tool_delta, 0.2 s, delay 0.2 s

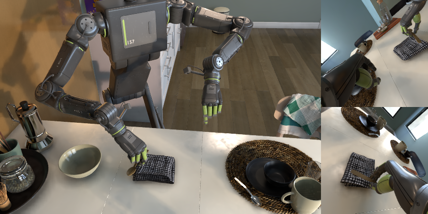R -115 741 705, 0 100 -1, 87 0 -49, 7, tips 14 35 124, 24 56 126, 7 57 125, -10 41 59, -21 41 53. L 155 649 830, -3 98 -18, 16 18 97, 13, tips 15 -27 125, 15 -67 126, 6 -43 75, -10 -41 66, -21 -39 60. Camera 814, -2 58 82, 100 4 0

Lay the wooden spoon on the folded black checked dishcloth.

R524515501500501533493t501508498i499496498m500497499r500500500l500500500 L500500500500500500499t500500500i500500500m500500500r500500500l500500499
